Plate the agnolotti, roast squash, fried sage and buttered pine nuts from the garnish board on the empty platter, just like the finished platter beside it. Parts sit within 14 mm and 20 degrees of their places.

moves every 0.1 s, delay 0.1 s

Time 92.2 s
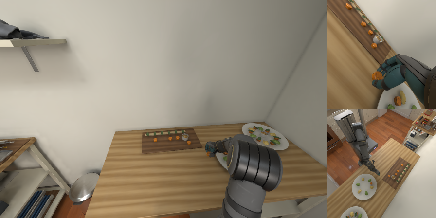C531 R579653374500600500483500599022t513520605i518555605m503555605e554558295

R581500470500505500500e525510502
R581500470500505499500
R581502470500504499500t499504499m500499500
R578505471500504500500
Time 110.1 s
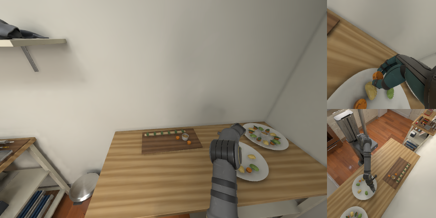C531 R615652400500600500542500591023t513520605i517556605m503556605e558581319

R522527496
R510523498
R503516500
R500510500
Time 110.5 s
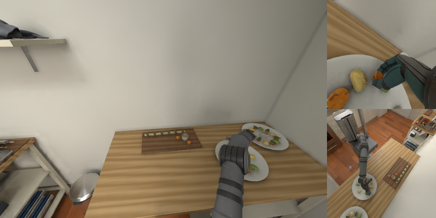C531 R626661398499600500542500591023t513520605i517556605m503556605e567589320

hold
R499502500
hold
hold
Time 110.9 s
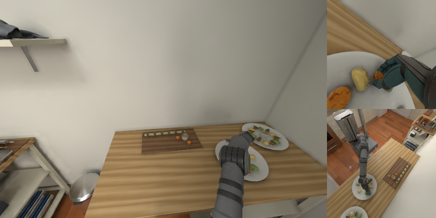C531 R627663398500600500542500591023t513520605i517556605m503556605e567590320

hold
hold
R499500500
hold
hold
R499500500
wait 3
Rt500501500i500499500
R500499500t501500500i500500501
Rt500499500i500501500m500501500
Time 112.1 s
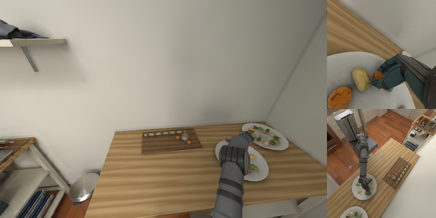C531 R626663398500600500542500591023t513520605i517556605m503556605e567589320

R500497500t500498500i500502500m500502500
R500488500t500497500i500503499m500503500
R496477501t500497500i500503500m500504500
R479469505t500492500i500509500m500509500e479482500
